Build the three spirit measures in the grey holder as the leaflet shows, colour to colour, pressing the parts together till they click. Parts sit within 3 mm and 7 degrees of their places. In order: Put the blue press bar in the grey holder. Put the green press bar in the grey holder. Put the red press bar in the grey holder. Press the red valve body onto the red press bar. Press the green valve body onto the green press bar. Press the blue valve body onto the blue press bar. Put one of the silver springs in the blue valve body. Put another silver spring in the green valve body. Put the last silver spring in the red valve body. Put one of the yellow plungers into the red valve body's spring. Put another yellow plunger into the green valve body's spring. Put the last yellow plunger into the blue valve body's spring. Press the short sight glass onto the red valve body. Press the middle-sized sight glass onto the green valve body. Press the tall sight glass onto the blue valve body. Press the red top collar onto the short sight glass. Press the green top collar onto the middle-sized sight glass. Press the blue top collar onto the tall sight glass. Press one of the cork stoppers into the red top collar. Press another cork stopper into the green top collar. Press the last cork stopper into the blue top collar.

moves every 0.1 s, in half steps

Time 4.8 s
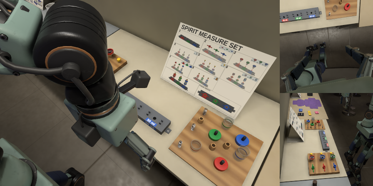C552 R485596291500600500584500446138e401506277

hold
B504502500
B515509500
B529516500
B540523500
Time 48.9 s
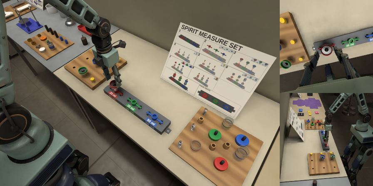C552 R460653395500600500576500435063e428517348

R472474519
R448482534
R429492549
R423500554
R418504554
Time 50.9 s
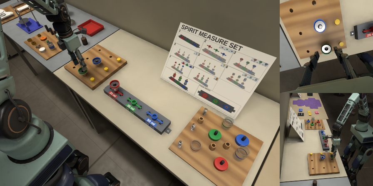C552 R412657427500600500576500435063e409523365

R501534502
R500534500
R502526499
R500516500
hold
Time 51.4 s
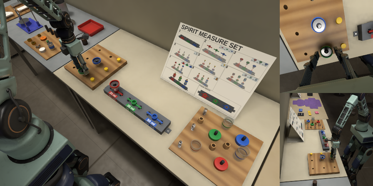C552 R412664427500600500576500435063e410527369

hold
R500500500500500500460
R502500499500500500460
R500500500500500500460
R500500500500500500460
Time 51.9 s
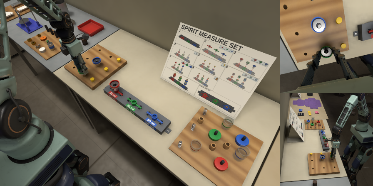C552 R412664427500600500576500435048e410527369

R500500500500500500490
R500500500500500500490
R500500500500500500490
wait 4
R500492500
R500484500
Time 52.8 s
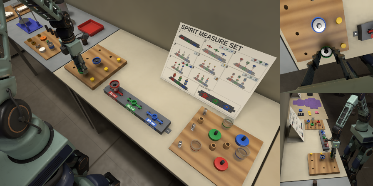C552 R412663427500600500576500435048e410527369

R500476500
R502470499
R512462490
R527452480
R546446465
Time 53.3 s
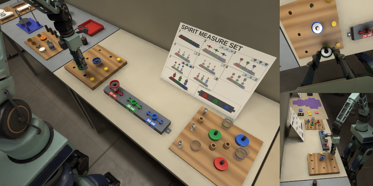C552 R417652424500600500576500435048e410522362

R563444454
R571450448
R576456445
R578464444
R580470440
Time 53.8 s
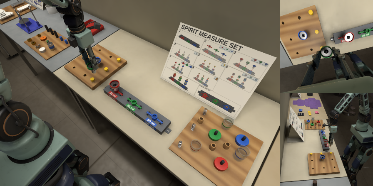C552 R437640410500600501576500435048e416513347

R580476440
R581482441
R583488440
R583494438
R585500439
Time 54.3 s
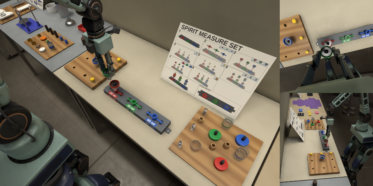C552 R459636393500600500576501435048e420511337

R585508439
R581518441
R578524441
R572532445
R563538454
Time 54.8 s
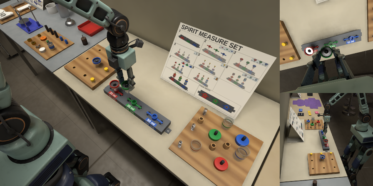C552 R480643378499600500576501435048e429513337

R541534471
R520524487
R505512497
hold
R500500500
